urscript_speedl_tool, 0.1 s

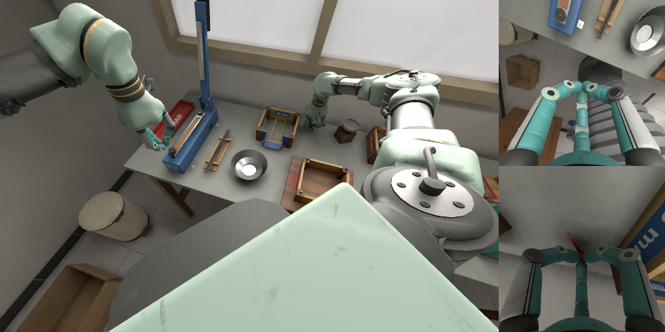R 296 603 635, 7 99 15, -84 -2 54, 8, tips 0 -12 132, 11 6 133, -11 5 132. L -236 362 310, 0 100 0, 83 0 55, 0, tips 0 8 146, 6 -4 147, -7 -4 147. Base. Camera 635, 0 84 55, 100 0 0

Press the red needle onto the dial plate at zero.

speedl(in_tool([-0.009, -0.005, -0.065, 0.01, -0.52, -0.64]), a=5) # right
rq_move(255) # right
set_thumb([0.000, 0.000, 0.000]) # right
set_index([0.000, 0.000, 0.000]) # right
set_middle([0.000, 0.000, 0.000]) # right
speedl(in_tool([0.148, -0.204, 0.159, 0.00, -0.01, -0.21]), a=5) # left
rq_move(255) # left
set_thumb([0.000, 0.000, 0.000]) # left
set_index([0.000, 0.000, 0.000]) # left
set_middle([0.000, 0.000, 0.000]) # left
set_base([0.000, 0.000, 0.00])
